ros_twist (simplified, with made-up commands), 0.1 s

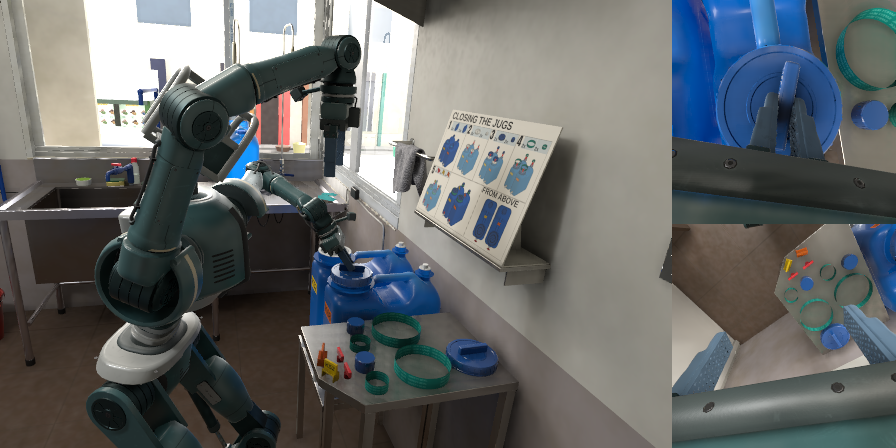R 351 -23 1316, 0 0 -100, 0 100 0, 110. L 368 362 931, 57 4 -82, 6 -100 0, 13. Base. Camera 467 -880 1482, -12 94 -32, 99 14 6

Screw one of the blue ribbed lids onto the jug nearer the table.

right_twist: {linear: {x: 0.000, y: 0.000, z: 0.000}, angular: {x: 0.00, y: 0.00, z: 0.00}}
right_gripper: {position: 0.110}
left_twist: {linear: {x: 0.005, y: 0.002, z: -0.008}, angular: {x: 0.02, y: 0.02, z: -0.86}}
left_gripper: {position: 0.000}
cmd_vel: {linear: {x: 0.000, y: 0.000}, angular: {z: 0.00}}
